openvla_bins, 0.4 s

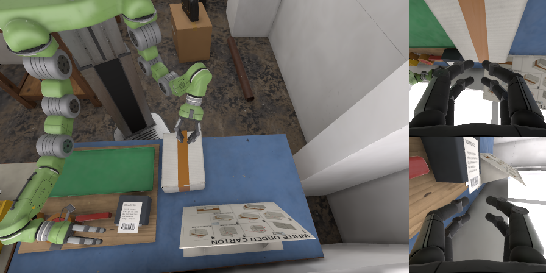R -380 359 685, 92 26 30, 39 -41 -82, 30, tips 19 -23 146, 18 23 147, -18 23 146, -18 -23 147. L -78 8 780, -23 90 36, 97 20 11, 13, tips 18 15 147, 18 -15 147, -18 -15 146, -18 15 146. Base. Camera 1713, 5 -47 -88

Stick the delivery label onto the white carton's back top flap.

135 130 134 128 130 130 61 128 128 128 128 128 128 128 128 128 128 128 128 128 128 128 128 128 128 28 128 128 128 128 128 128 128 128 128 128 128 128 128 127 128
